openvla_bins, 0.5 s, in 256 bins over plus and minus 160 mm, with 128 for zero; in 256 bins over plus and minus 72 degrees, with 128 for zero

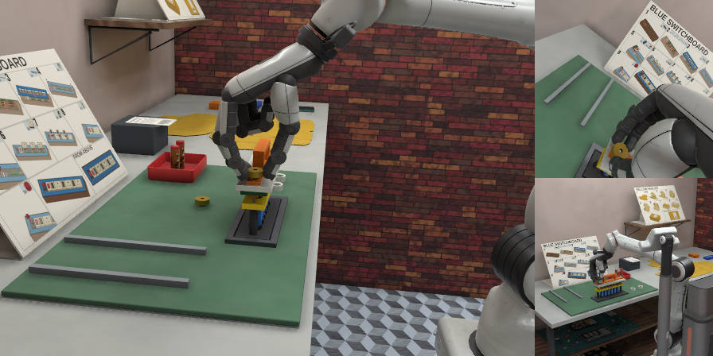R -17 -18 834, -4 96 29, -99 -7 11, 17, tips 21 47 176, 33 85 178, 9 85 177, -14 57 85, -30 58 77. Base. Camera 368, 4 -95 -30

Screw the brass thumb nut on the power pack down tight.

128 128 127 126 186 147 5 127 121 130 129 132 129 128 132 129 127 130 125 128 129 126 128 128 128
